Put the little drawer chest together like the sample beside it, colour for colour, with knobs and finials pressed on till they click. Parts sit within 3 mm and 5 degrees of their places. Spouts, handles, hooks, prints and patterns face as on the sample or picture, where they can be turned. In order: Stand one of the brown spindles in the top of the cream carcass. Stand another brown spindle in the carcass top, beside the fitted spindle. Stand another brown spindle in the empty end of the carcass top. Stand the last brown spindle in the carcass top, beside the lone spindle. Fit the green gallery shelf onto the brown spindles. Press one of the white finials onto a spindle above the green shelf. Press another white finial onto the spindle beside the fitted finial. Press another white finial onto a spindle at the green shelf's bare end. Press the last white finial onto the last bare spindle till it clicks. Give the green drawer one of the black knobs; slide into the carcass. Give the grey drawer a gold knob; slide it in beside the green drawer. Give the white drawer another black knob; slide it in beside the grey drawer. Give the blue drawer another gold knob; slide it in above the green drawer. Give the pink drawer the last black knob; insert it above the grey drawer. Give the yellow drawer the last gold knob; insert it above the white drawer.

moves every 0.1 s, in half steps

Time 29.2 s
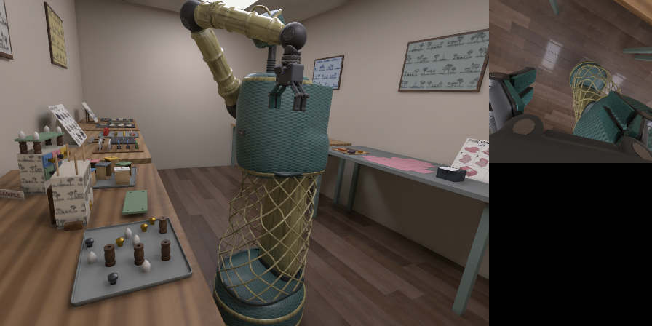C514 R537503476500600500445500583112e444417545

hold
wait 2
Re501492496
R500502500e501486493
Re501482493
Re502480491
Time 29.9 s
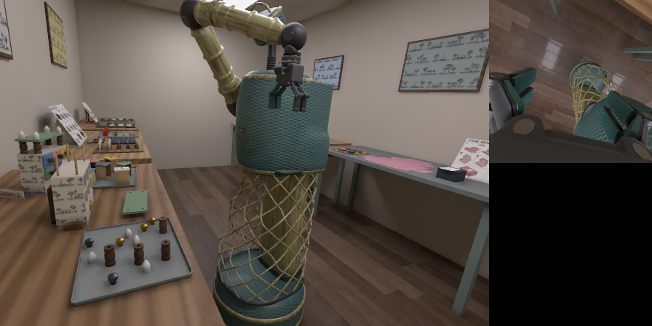C514 R537503476500600500445500583112e444414544

Re500478490
Re502476488
Re502472488
Re503470487
Re501470486
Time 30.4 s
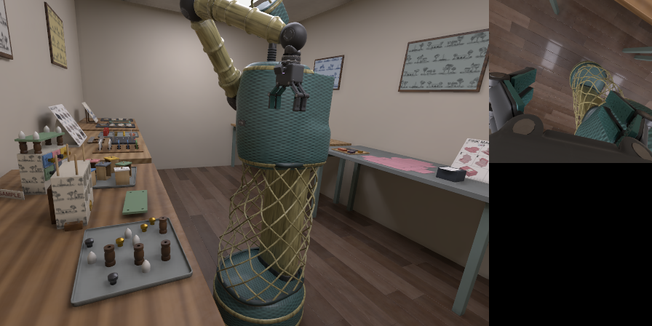C514 R537503476500600500445500583112e445407541

Re503470487
Re503470487
R499500502e503470487
Re504470485
Re504470485
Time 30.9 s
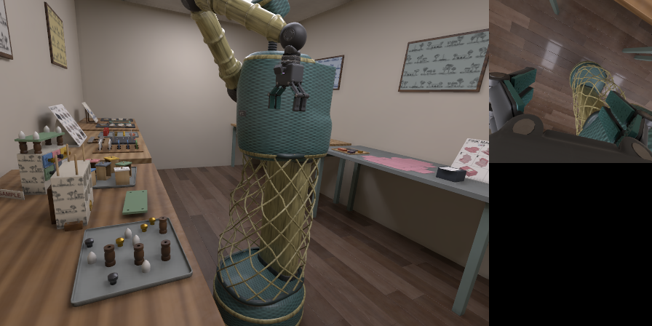C514 R537503476500600500445500583112e446399537

Re507470485
Re506470487
Re506474487
Re506478489
R502498501e503482493
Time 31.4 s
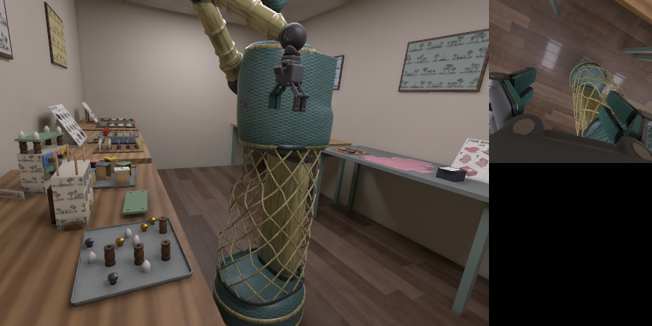C514 R537503476500600500445500583112e447392533

Re502486494
hold
R500498500e501492498
Re501494498
hold
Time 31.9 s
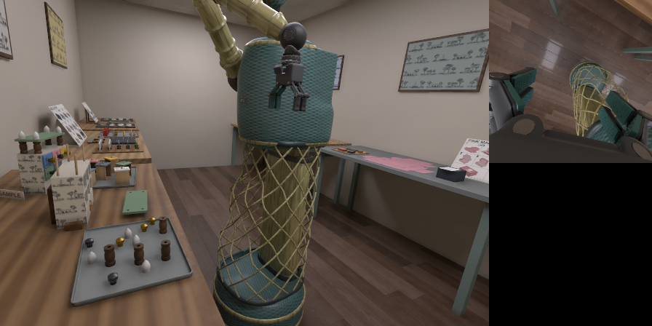C514 R537503476500600500445501583112e448389532

hold
hold
Re491508498
Re478526490
Re467542484
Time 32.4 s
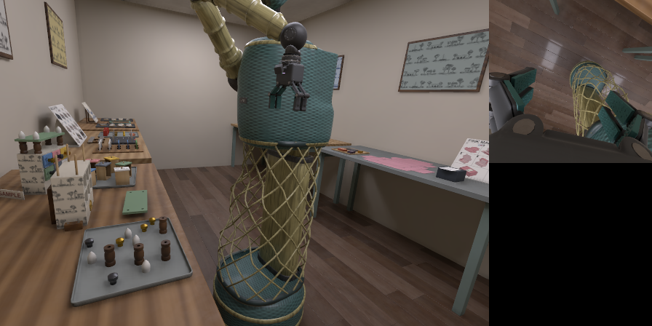C514 R537503476500600500445500583112e446392531

Re464546481
Re465548483
Re470546483
R502500501
hold
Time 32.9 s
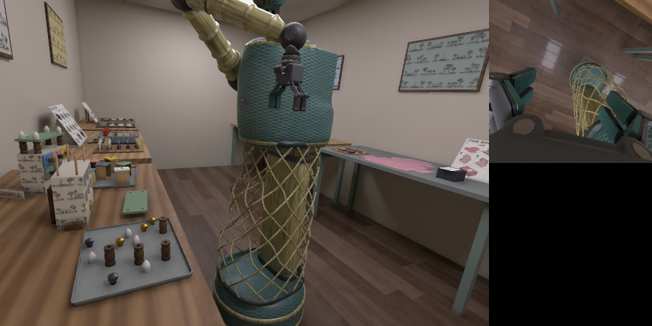C514 R537503476500600500445501583112e438403527

hold
B500500501
B500500505
B500500512
B500500520
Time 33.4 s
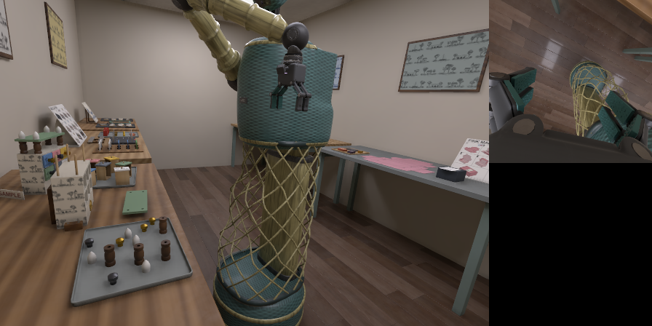C514 R540503476500600500443501582112e439403525

B500500528
B500500535
B500500541
B500500548
R503500500 B500500554
